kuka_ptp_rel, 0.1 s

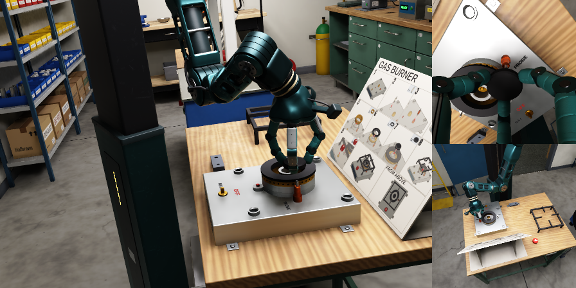R joints 97 16 105 42 -109 116, 100 -386 142, -1 0 -100, -97 25 1, 42, tips 0 -29 152, 26 15 152, -26 15 152. Torso joints 813. Base. Camera -432 -1013 523, 45 81 -37, 85 -52 -11

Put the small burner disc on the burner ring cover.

PTP_REL {A1 -0.94, A2 -3.05, A3 3.48, A4 -0.03, A5 0.78, A6 1.44}
GRIP(27.5)
